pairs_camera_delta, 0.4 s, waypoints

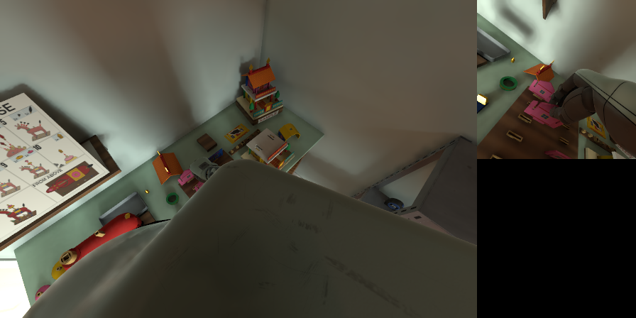R -161 88 813, -6 44 90, -68 -67 28, 0, tips 19 48 148, 31 65 150, 8 66 149, -14 48 73. Base. Head -66 61. Camera 909, 0 -49 -87

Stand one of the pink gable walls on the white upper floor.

position x=+62 y=-55 z=+0 rotation rx=-0.4 ry=+8.7 rz=+15.3 thumb thumb_x=+1 thumb_y=+15 thumb_z=-5 index index_x=-2 index_y=-8 index_z=-3 middle middle_x=+0 middle_y=-6 middle_z=-3 ring ring_x=+0 ring_y=+2 ring_z=-5
